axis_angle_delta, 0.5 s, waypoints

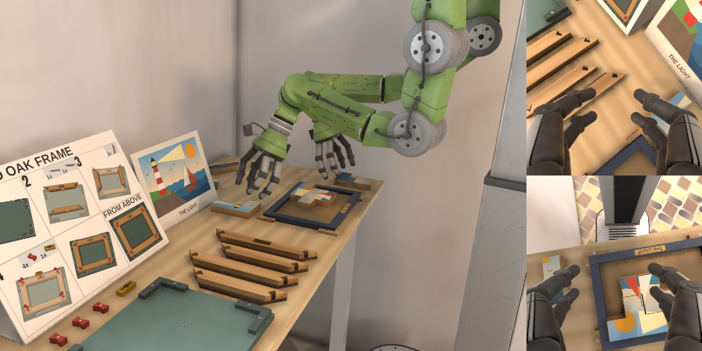R 358 -75 99, -44 0 -90, 0 100 0, 89, tips 18 -53 147, 18 53 147, -18 59 147, -18 -59 147. L 437 271 130, 24 40 -88, 86 -50 0, 49, tips 18 33 146, 18 -32 147, -18 -32 147, -18 32 147. Base. Camera -199 1209 570, 51 -79 -34, -84 -55 2

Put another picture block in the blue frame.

right position: 0.0 0.0 0.0; gripper: 9.0; index: 0.0 0.0 0.0; middle: 0.0 0.0 0.0; ring: 0.0 0.0 0.0
left position: 0.0 0.0 0.0; gripper: 4.9; thumb: 0.0 0.0 0.0; index: 0.0 0.0 0.0; middle: 0.0 0.0 0.0; ring: 0.0 0.0 0.0
base: 0.4 0.1 -14.5
